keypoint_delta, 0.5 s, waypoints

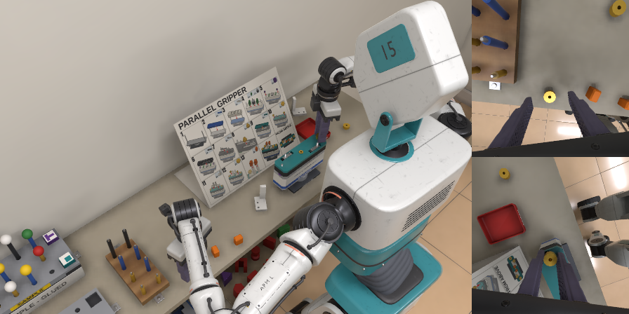R 270 1081 1078, 0 100 0, 19 0 -98, 24. L -120 1173 655, 1 100 0, 55 -1 83, 67. Base. Camera 2070, 0 74 67, 100 0 0

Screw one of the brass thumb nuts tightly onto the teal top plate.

R500500500519500473481500526 L500500500 B500500500
